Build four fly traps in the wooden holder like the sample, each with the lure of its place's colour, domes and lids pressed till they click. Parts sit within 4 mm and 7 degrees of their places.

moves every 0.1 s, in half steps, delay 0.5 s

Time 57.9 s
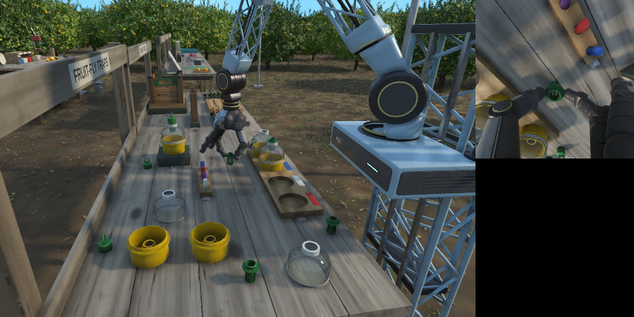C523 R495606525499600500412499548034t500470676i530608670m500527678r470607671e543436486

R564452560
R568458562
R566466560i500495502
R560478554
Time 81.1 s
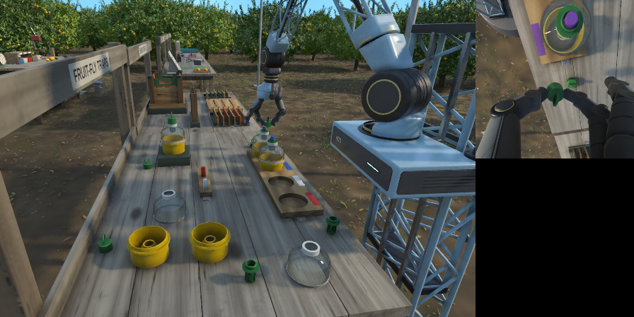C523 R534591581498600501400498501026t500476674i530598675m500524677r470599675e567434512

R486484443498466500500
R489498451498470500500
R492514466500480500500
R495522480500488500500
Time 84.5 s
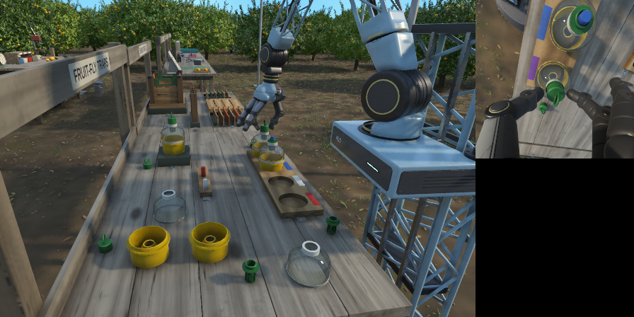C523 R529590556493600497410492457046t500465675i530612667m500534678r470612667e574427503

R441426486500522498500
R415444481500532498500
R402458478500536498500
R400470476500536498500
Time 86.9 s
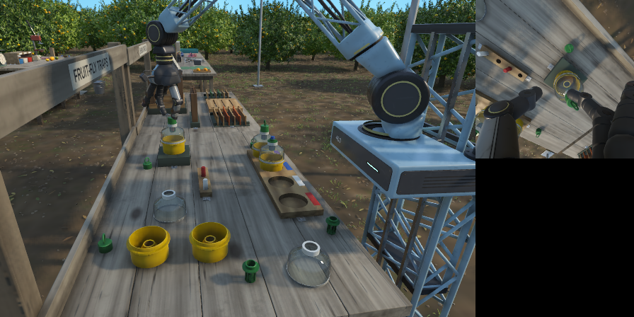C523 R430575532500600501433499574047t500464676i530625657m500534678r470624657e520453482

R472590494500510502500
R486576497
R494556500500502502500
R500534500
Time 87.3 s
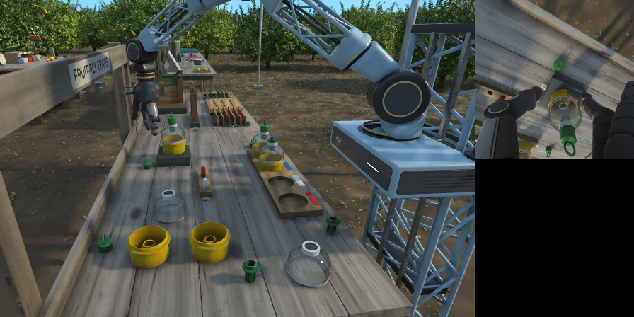C523 R414591528501600500449500586047t500464676i530625657m500534678r470624657e506470481

R500514498
R502504500
hold
hold
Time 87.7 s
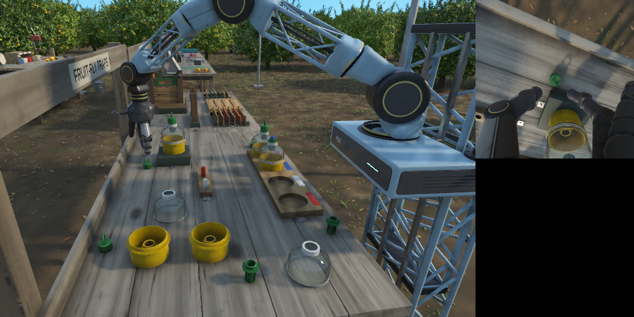C523 R410607527501600500453500588047t500464676i530625657m500534678r470624657e500481482

R502520502
R502542502
R502556502
R500552502500500502500t500502500m500499500
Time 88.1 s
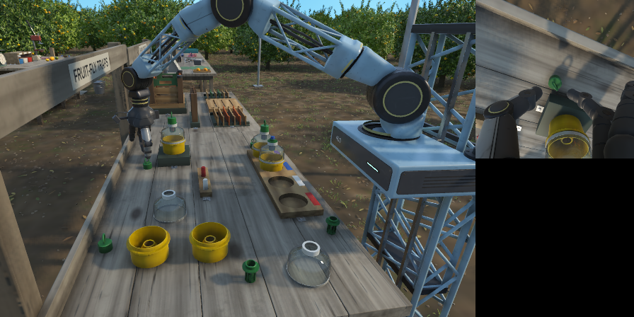C523 R410609527500600500453500588047t500464676i530625657m500534678r470624657e500482482

R502540502t500505500m500495500
R502528500t500509500m500492500
R500512500t500511500m500490500
Rt500507500
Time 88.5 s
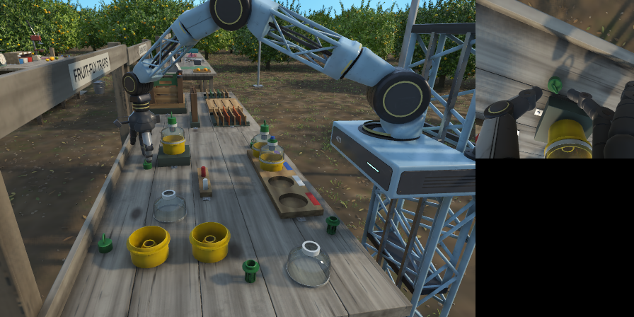C523 R410617528500600500453500588047t500464676i530625657m500534678r470624657e498486483

Rt500508498i500498501m500488497r500499501
Rt500519492i500495504m500471487r500496504
Rt500530486i500493506m500455476r500492506
Rt500531485i500492506m500454474r500491507
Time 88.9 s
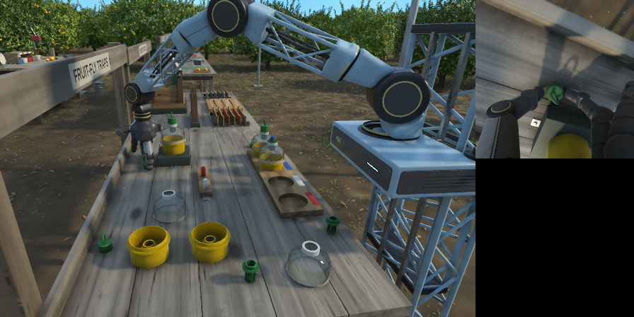C523 R411623528499600500453500588033t500471676i530625657m500527678r470624657e497489484

R500496500t500532485i500492506m500453474r500492506
R500478500i500492506r500492506
R500454500t500531486i500492505r500492505
R500426498i500492505r500492505
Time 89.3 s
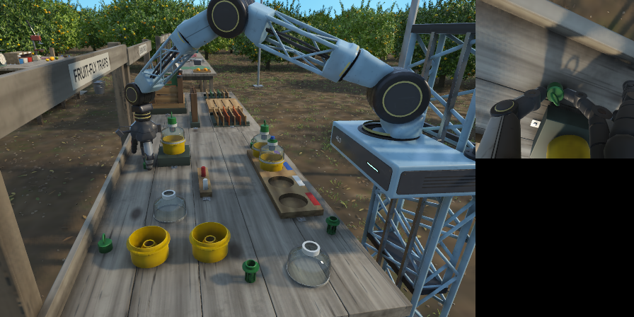C523 R411623528499600500453500588027t500475675i530620660m500524677r470620661e497489484

R504408496i500492505r500492505
R511400491500498500500i500492505r500492505
R523398485500496500500i500492505r500492504
R538402474500494498500
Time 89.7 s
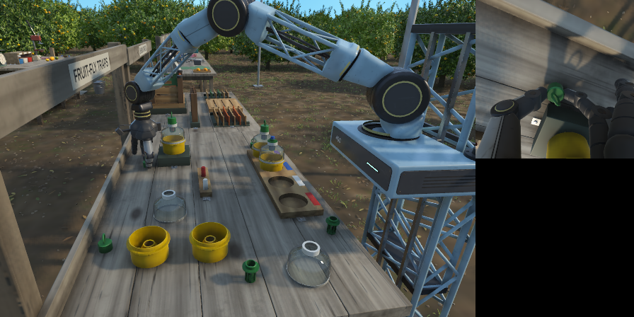C523 R411619528499600500453500588026t500475675i530611668m500525677r470610668e498486484

R552410465500492498500
R566422460500488498500i500499500r500496501
R576434459500486498500
R583444457500486498500
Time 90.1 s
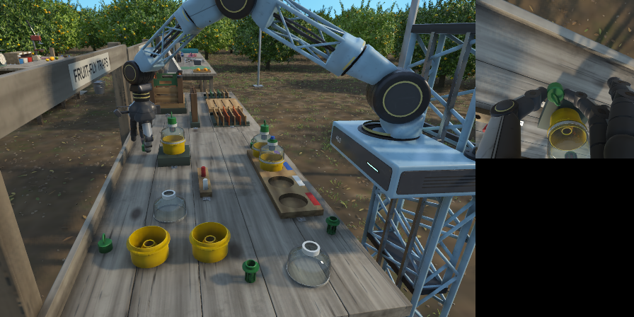C523 R413599526499600500452499588026t500475675i530601674m500525677r470601674e504473481

R590454458500486498500i500498500
R596462462502484500500
R600470464500484500500i500497501
R604476467500482498500
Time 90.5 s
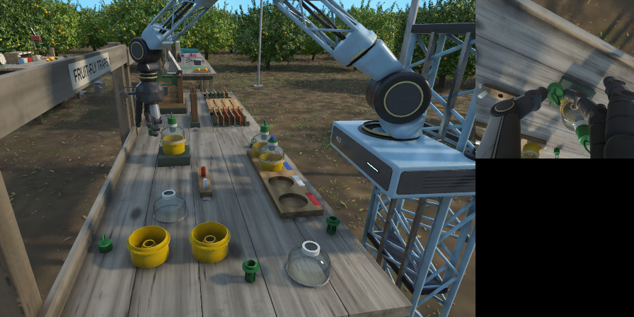C523 R426582518498600501445499584026t500475675i530598675m500525677r470595676e517455475

R605482473500482498500
R607486481500482498500
R609490487502482498500
R610496493502482498500
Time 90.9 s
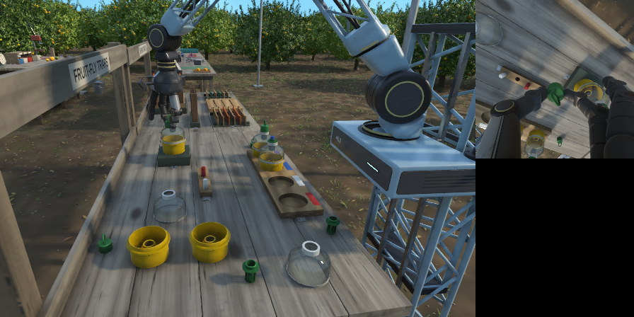C523 R445574510497600501437497577026t500475675i530595676m500525677r470594676e534439470

R608500497500482498500
R609504505500482498500
R609506513500484498500
R607510519500484500500
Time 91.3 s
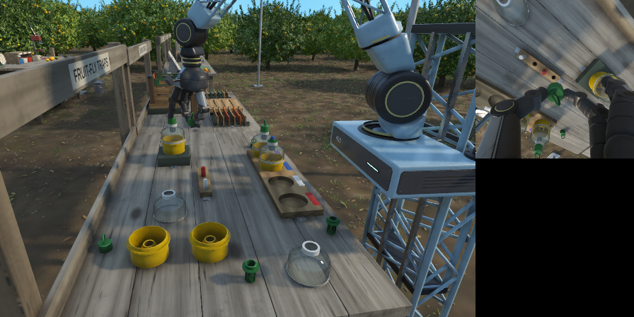C523 R468571506497600502427497568026t500475675i530594676m500525677r470594676e551428467

R606512523500484500500
R604516529500482498500
R602518534500482498500
R601522538502484500500
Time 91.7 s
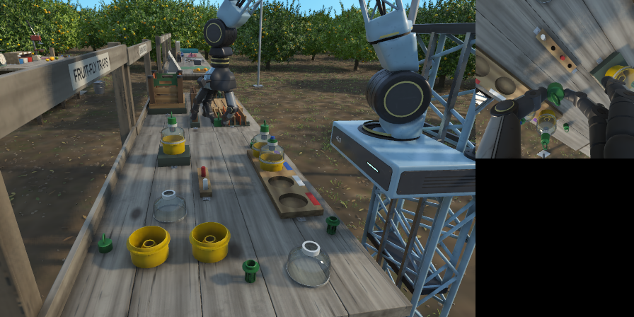C523 R490571507497600502419496558026t500475675i530594676m500525677r470594676e566421468

R597524542502486500500
R587528541500488498500
R571528538500490498500
R550528527502492500500
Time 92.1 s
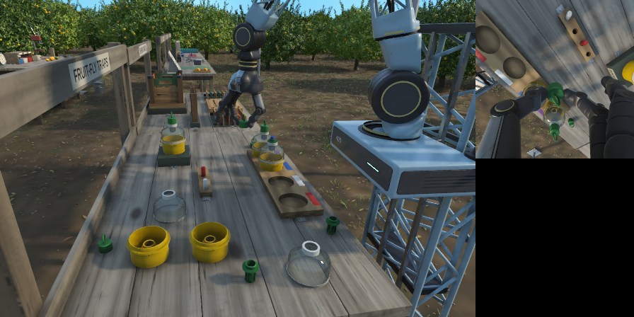C523 R512575513496600502412496548026t500475675i530594676m500525677r470594676e577418469

R531524516502494500500
R514516507
hold
hold
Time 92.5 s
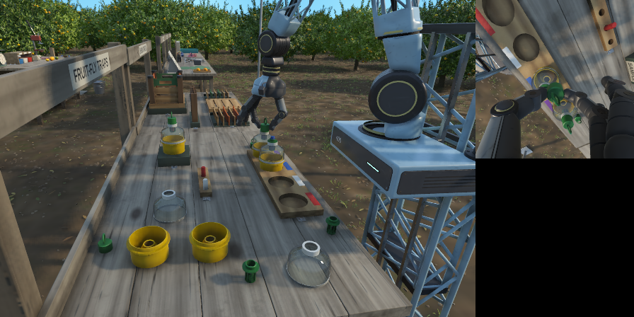C523 R530580521496600502408495539026t500475675i530594676m500525677r470594676e582417473

hold
R502500500498514498500
R504504500498524498500
R502512500498520498500
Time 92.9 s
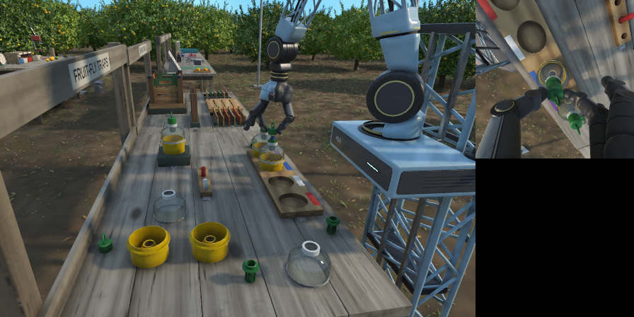C523 R534584524495600502407495537026t500475675i530594676m500525677r470594676e580418475

R500520500
R500522502
R502522500
R502522498
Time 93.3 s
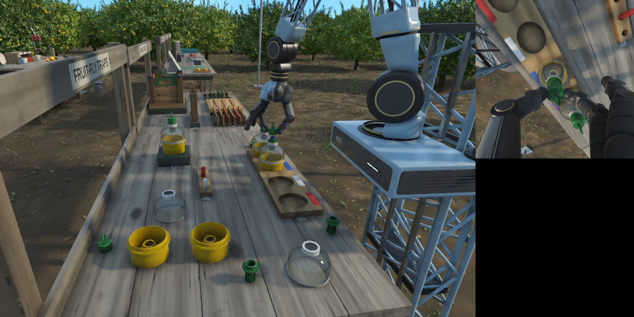C523 R535584524496600502411496545026t500475675i530594676m500525677r470594676e580418475

R500524498
R500522500
R500520500
R500522500
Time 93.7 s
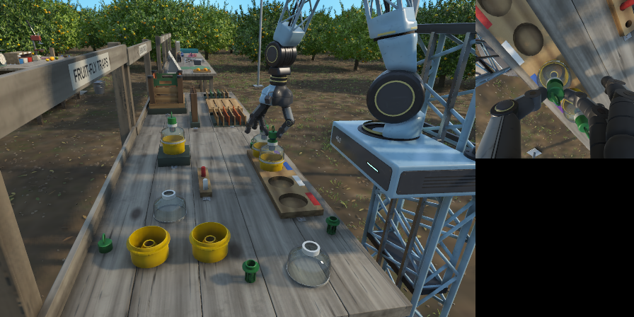C523 R535588524497600501412497548026t500475675i530594676m500525677r470594676e575420478

hold
hold
R500508500t500516494m500474490
R500498500t500499500m500499500
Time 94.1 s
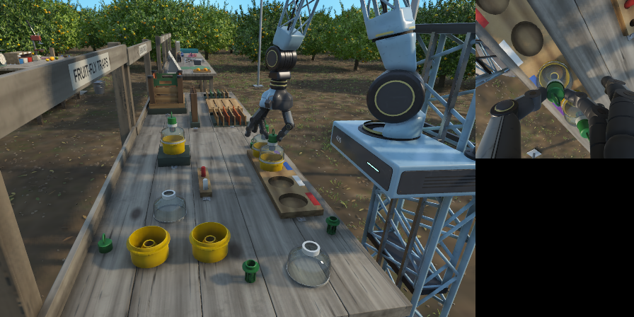C523 R535591524497600502412496548026t500476674i530594676m500525677r470594676e573421480

R500498500m500499500
Rm500499500
Rt500500499m500499500
Rt500499500i500502499m500500499r500502499
Rt500495500i500504498m500504500r500504498
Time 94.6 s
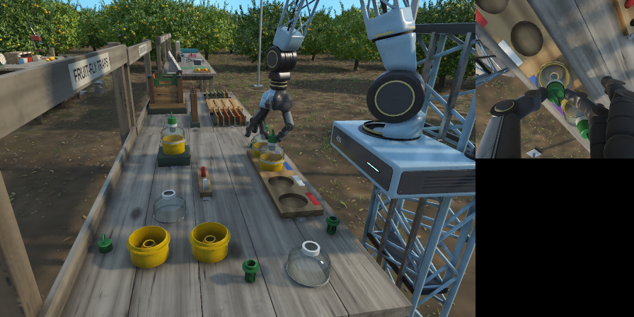C523 R535591524497600502412496548027t500475674i530594676m500525677r470594676e573421479

Rt500491501i500515492m500508500r500514493
Rt500491501i500517491m500508501r500522488
Rt500494501i500516490m500504501r500520488
Ri500513491
Rt500492503i500505496m500506502r500501499
Rt500475506i500493505m500524505r500490507
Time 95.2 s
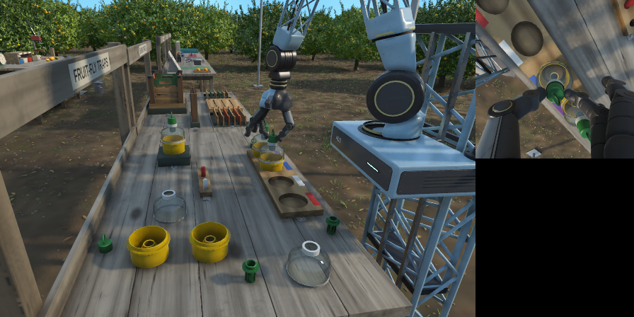C523 R535591524497600501412497548035t500471675i530597675m500529677r470597675e573420479

Rt500459504i500480512m500537503r500479512
Rt500454499i500476513m500547498r500476513
Ri500482509m500534495r500482509
Rt500481496m500521496
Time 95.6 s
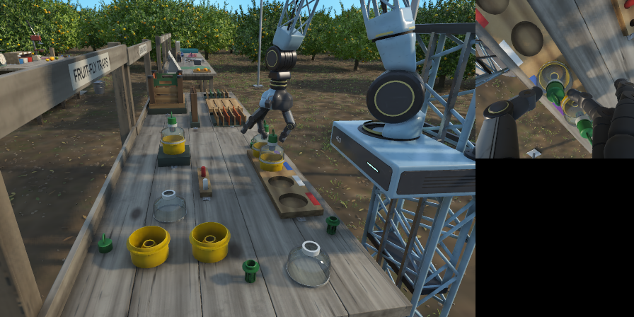C523 R535591524497600501412497548047t500464676i530616664m500534678r470618663e573420479

Rt500488496m500508498
hold
R498498498t500497498i500497501m500499500r500498500
R489492487t500503499i500494501m500495500r500495500
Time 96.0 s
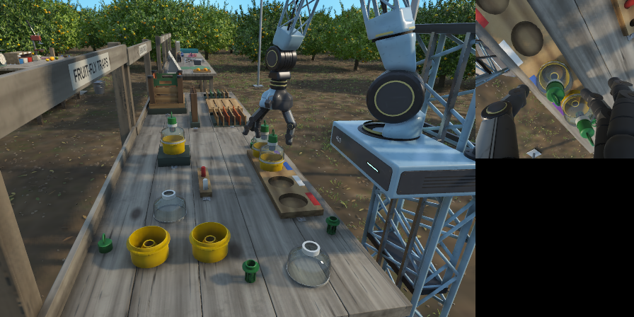C523 R535591524497600501412497548131t500423681i530597675m500578681r470597675e573420479

R478484469500498500500t500507500i500491501m500492500r500492500
R463484446t500509500i500489500m500490500r500490500
R451488427500496500500t500510500i500490500m500490500r500490500
R443496415500496498500t500509499i500490499m500490499r500490499
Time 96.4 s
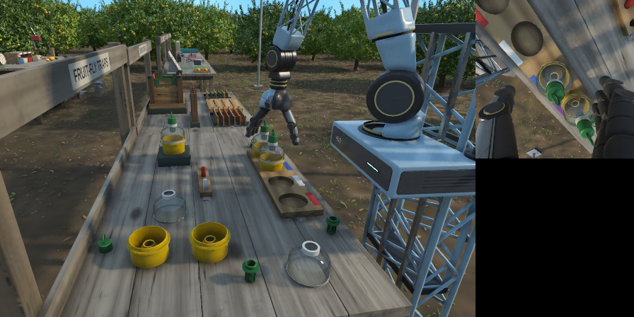C523 R535591524497600501412497548153t500409677i530591678m500591678r470591678e573420479

R438500412500496498500t500507499i500491499m500490499r500490499
R436502410498496500500t500506500i500497500m500497500r500496500
R436504410498494500500t500506500i500497500m500497500r500497500
R438506410t500503502i500495501m500495501r500495501
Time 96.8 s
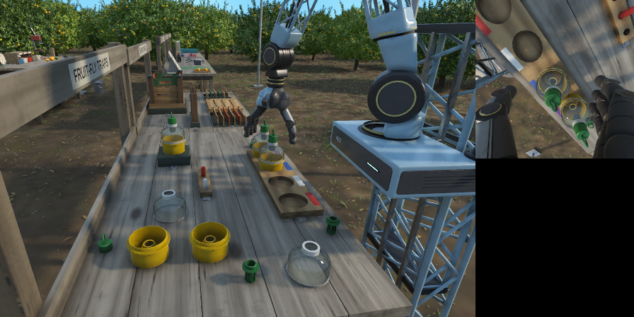C523 R529588516497600502412497547140t500417677i530580679m500580679r470580678e574419473

R436506410498496500500t500497500i500499500m500499500r500499500
R436506410498496500500t500499499i500499500m500499500r500499500
R436508412498494500500t500502499
R436510410t500515501i500493501m500493501r500493501
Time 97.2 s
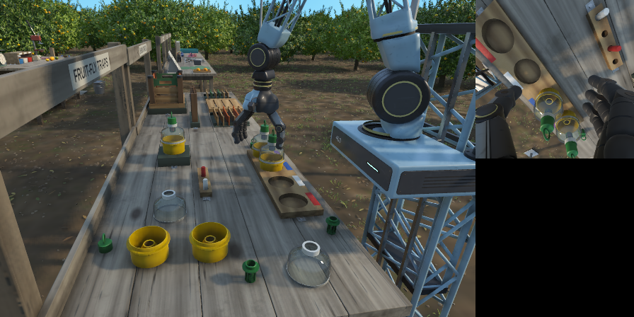C523 R517588497498600502410498544123t500425676i530571678m500571678r470571678e569420466

R438510412498496502500t500502500i500500499m500500499r500501500
R438512410498496502500t500500499m500501500
R438512410500494500500i500504499
R436512410t500498499i500502500m500502500
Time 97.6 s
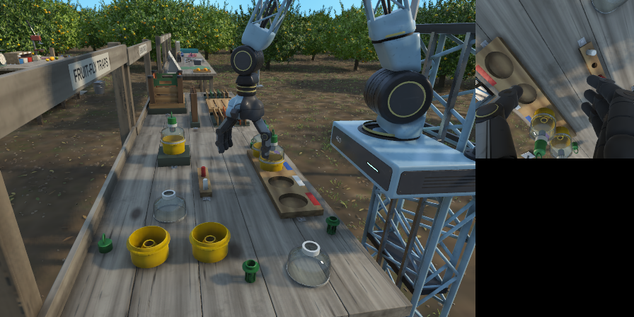C523 R504589478499600501409499541120t500426676i530568678m500569678r470568678e562422459

R436514412498496500500
R438514412498496500500
R438514412498494500500
R438516410
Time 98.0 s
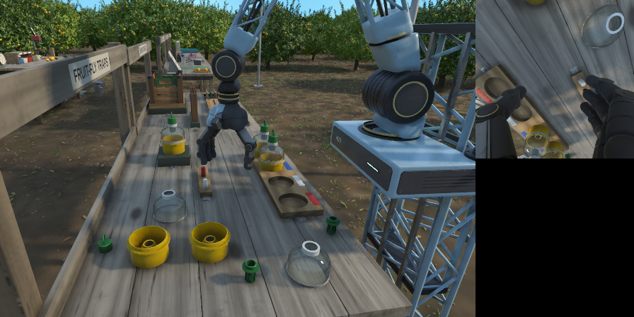C523 R491591459499600501408499538114t500431676i530567678m500567678r470568678e553426450

R438518412498496502500
R436518412498496500500
R438518412500494500500
R438522412
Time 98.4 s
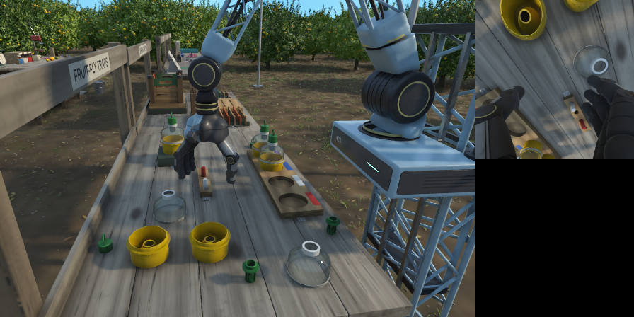C523 R477594440500600501406500535116t500430676i530569678m500569678r470569678e544432441

R440524414498496502500
R445526421498496500500
R452526433
R465526450500498502500
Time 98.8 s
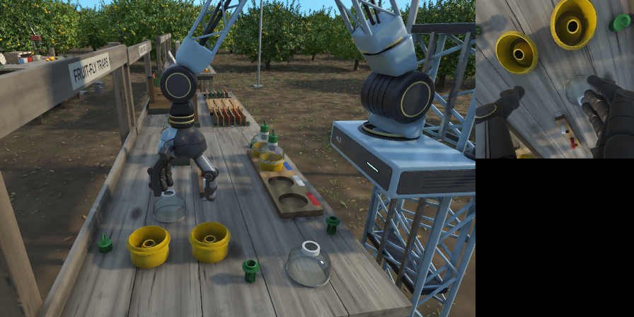C523 R464598422501600500405500533116t500430676i530569678m500569678r470569678e535440431

R478522467498498502500
R489514487
hold
hold
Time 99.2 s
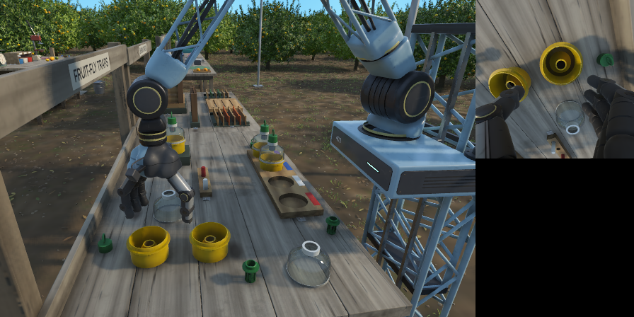C523 R453603404501600501404501530116t500430676i530569678m500569678r470569678e527450422

hold
hold
R502518500500506500500
R504534502500512502500
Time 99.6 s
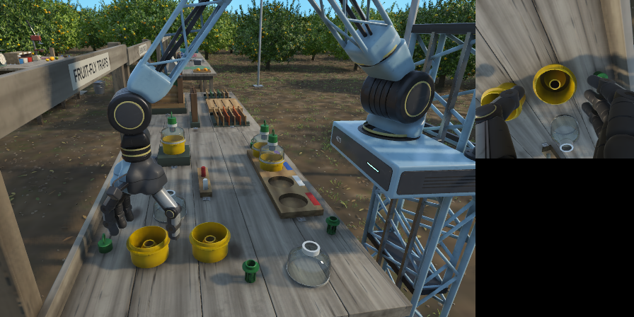C523 R448607398501600500404501529116t500430676i530569678m500569678r470569678e524453420

R504546502500510502500
R502542500500506502500t500503500i500498500m500499500r500498500
R502534500t500506500i500494500m500495500r500495500
R500524500t500510500i500491500m500492500r500492500
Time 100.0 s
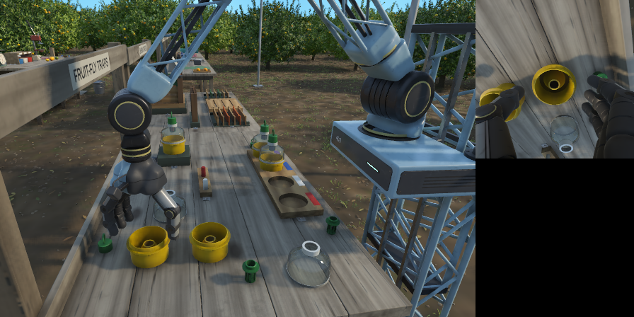C523 R448607398500600500404500529116t500430676i530569678m500569678r470569678e524454420

R500510502t500510500i500489500m500490500r500490500
R500504502t500508500i500489500m500489500r500489500
Rt500506500i500489500m500488500r500488500
Rt500505500i500489500m500488500r500488500
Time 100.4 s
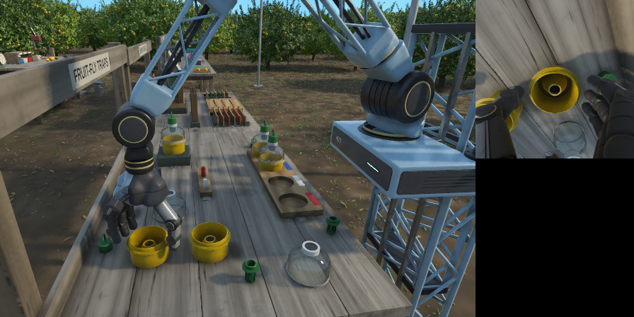C523 R449616398500600500406500535114t500431676i530568678m500568678r470568678e521458417

Rt500495500i500500501m500501500r500501500
Rt500500501i500501500m500499500r500502500
Rt500506501i500499500m500497500r500501500
Rt500510501m500494500r500496500
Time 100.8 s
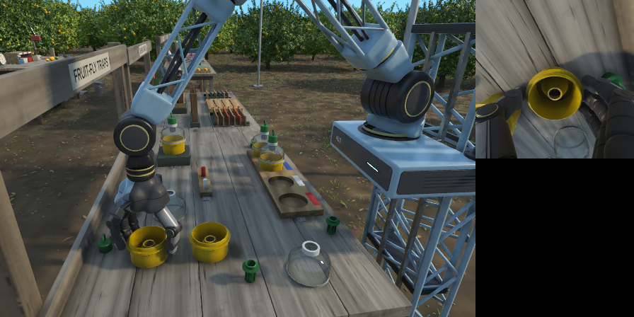C523 R449618398499600500406499535093t500440676i530555678m500557678r470556678e520459417

R500494500i500496500
R500470500t500511499i500493499m500488499r500493499
R500444500r500494499
R500428500t500510499i500494500m500486499r500495500
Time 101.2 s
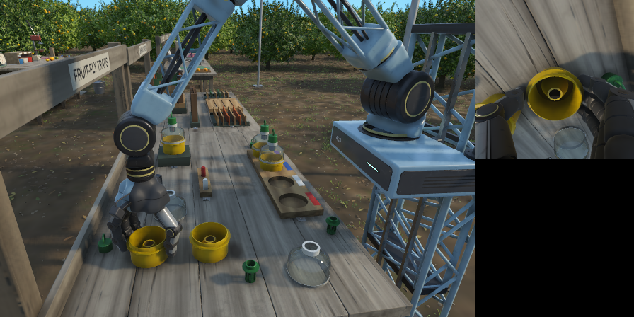C523 R449618398499600500406499535093t500439676i530551678m500555678r470553678e520459417

R500426500t500511499
R500426500i500495500
R500432500
R500456500
